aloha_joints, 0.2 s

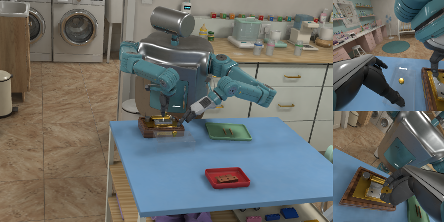R joints 112 -14 -92 43 127 -115 -123, 475 49 911, 0 0 -100, -99 -12 0, 19, tips 15 28 124, 24 61 125, 7 64 125. L joints 87 54 -57 100 94 -64 28, 577 172 937, -20 -47 -86, -92 39 0, 68, tips 15 9 124, 15 -103 125, 6 -44 74. Torso joints 164. Base. Camera 2238 413 1680, -90 -18 -39, -23 97 9
[1.511, 0.941, -0.996, 1.744, 1.642, -1.113, 0.488, 0.70, 0.015, 0.009, 0.124, 0.015, -0.103, 0.125, 0.006, -0.044, 0.074, 1.956, -0.241, -1.606, 0.751, 2.221, -2.001, -2.145, 0.20, 0.015, 0.028, 0.124, 0.024, 0.061, 0.125, 0.007, 0.064, 0.125, 0.164, 0.000, 0.000, 0.000]

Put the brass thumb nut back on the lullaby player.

[1.513, 0.941, -0.995, 1.744, 1.642, -1.115, 0.487, 0.70, 0.015, 0.009, 0.124, 0.015, -0.103, 0.124, 0.006, -0.044, 0.074, 1.949, -0.236, -1.618, 0.763, 2.221, -1.984, -2.145, 0.04, 0.015, 0.039, 0.121, 0.023, 0.057, 0.124, 0.006, 0.057, 0.122, 0.164, 0.000, 0.000, 0.000]
